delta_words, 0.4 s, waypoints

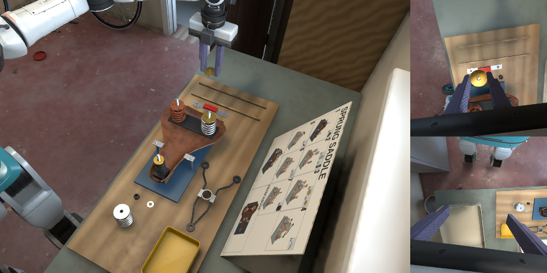R -385 481 163, 0 100 0, 61 0 79, 128. L 32 698 757, -1 100 -1, 89 0 -45, 36. Base. Camera 870, 2 81 58, 100 -2 0

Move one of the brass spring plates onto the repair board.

R right 0 tipaway 0 L right 22 down 96 away 27 tipaway 1 tipright 1 close 6 B500500500
